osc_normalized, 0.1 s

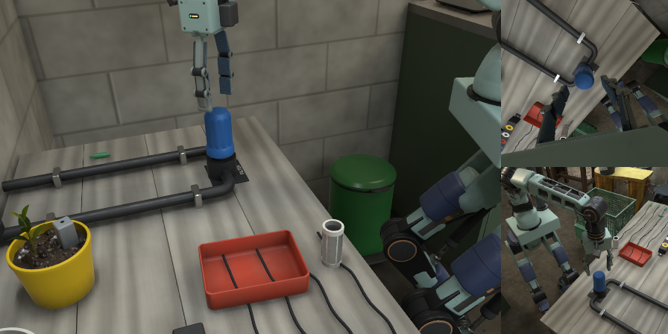R 613 83 183, -1 -1 -100, -36 -93 1, 76. Base. Camera 500 890 497, 6 -86 -51, -100 -4 -5

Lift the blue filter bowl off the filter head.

[0.000, 0.000, -0.029, 0.000, 0.000, 0.000, -0.10, 0.000, 0.000, 0.000]
